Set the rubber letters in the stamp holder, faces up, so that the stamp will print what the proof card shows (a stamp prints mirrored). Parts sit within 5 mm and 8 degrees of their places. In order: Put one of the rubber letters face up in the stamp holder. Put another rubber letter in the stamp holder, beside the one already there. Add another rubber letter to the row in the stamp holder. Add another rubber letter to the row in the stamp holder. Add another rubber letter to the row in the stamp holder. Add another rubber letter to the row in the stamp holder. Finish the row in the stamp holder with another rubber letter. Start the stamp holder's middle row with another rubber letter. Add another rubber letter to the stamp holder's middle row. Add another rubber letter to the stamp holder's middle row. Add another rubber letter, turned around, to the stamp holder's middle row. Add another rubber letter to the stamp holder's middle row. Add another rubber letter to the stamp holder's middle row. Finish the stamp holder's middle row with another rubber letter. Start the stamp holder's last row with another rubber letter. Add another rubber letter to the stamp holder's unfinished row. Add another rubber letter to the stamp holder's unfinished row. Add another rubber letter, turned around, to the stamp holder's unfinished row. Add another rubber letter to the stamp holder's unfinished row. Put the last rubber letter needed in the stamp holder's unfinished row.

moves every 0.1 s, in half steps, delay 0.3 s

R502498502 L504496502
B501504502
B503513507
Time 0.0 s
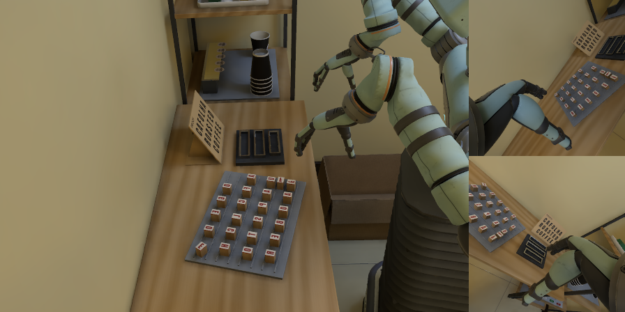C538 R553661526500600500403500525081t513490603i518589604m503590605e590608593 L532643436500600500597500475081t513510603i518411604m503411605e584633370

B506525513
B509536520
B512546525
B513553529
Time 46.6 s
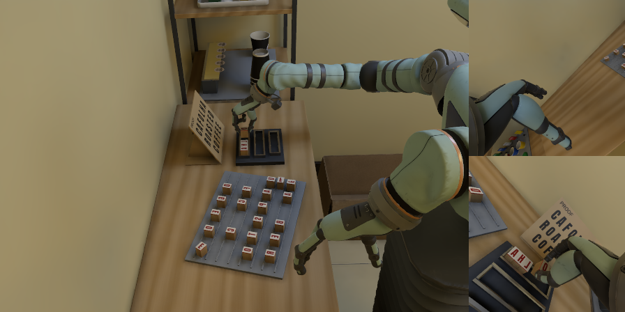C538 R491705546500600500400500503008t512524604i513552605m505538553e587670555 L523626353500600500600500497081t513510603i518411604m503411605e598604304

R503516496
R501518494
R502518496e499516488
R502516498
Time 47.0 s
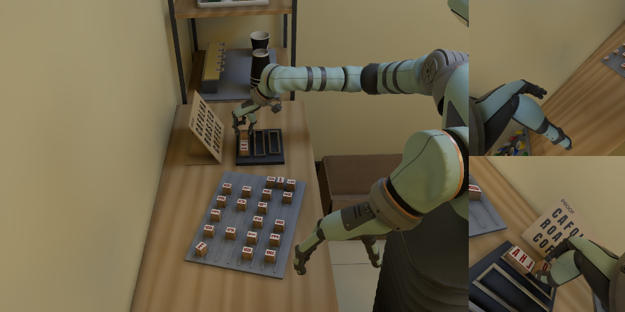C538 R491709546498600499400498504008t512524604i513552605m505538553e588672554 L523626353500600500600500497081t513510603i518411604m503411605e598604304

R502514500
R502516500
R502512500
R502508500
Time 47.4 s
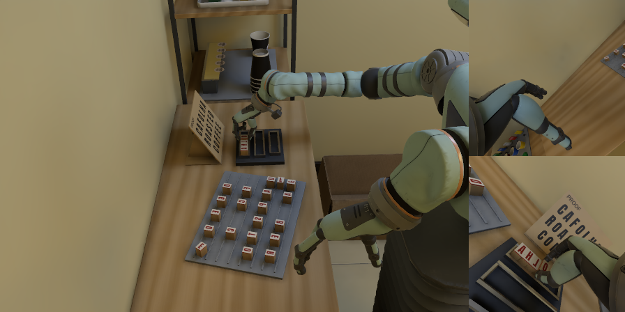C538 R491713545498600500400498504008t512525604i513553605m505538553e588675552 L523625353500600500600500497081t513510603i518411604m503411605e598604304

hold
hold
R502504500t504521492i504480492
R502500500t501507498i501493498
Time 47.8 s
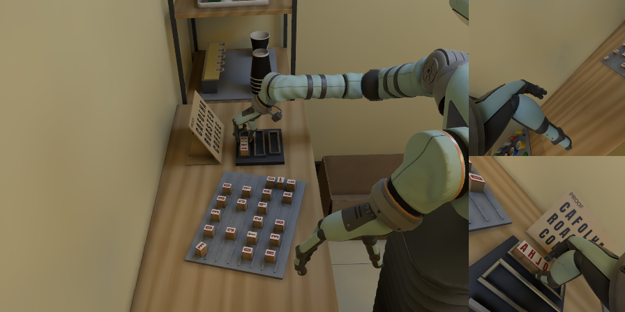C538 R491714545498600500400498504008t512525604i513553605m505538553e588675552 L524626353500600500600500497081t513510603i518411604m503411605e598604304

R502498498t500499500i499500500
Rt499499500i496501500
Rt500499500i499501500
R502496500t500498500i499502500
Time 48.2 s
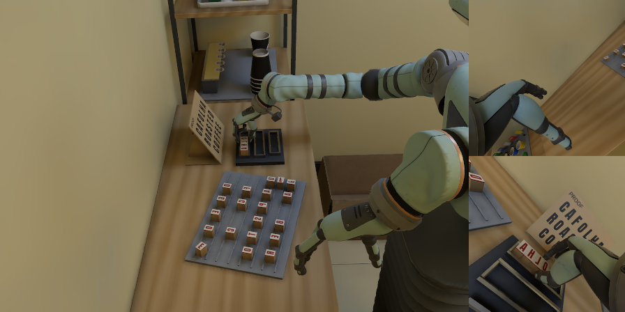C538 R491714545498600500400498504010t512523604i514554605m505538553e588675552 L523626353500600500600500497081t513510603i518411604m503411605e598604304

R502490500500500498500t500495500i499505500m500500501
R502484500t501495500i500505500m500501503
R502470500500500498500t501497501m500498506
R502458498m500499506
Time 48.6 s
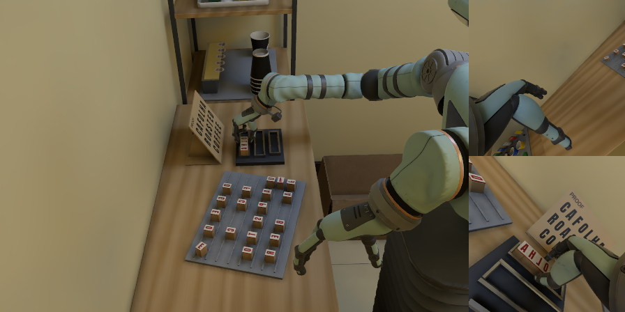C538 R491714545499600499400499504014t512521604i513557605m505538553e588675552 L523625353500600500600500497081t513510603i518411604m503411605e598604304

R502458484500502500500m500499505
R502464466500504500500t500501500m500500503
R503478439500506500500m500500502
R504490415500510500500
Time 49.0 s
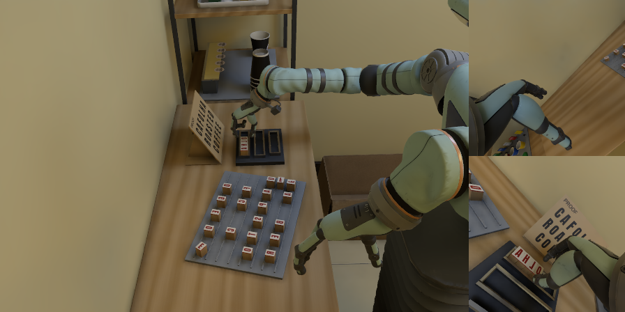C538 R491706543500600500400500505019t512517605i513560605m505537560e587672554 L523625353500600500600500497081t513510603i518411604m503411605e598604304

R504494397500512500500m500500501
R505496387500514500500e461534458
R506498382500514498500e455538447
R506496384498514498500
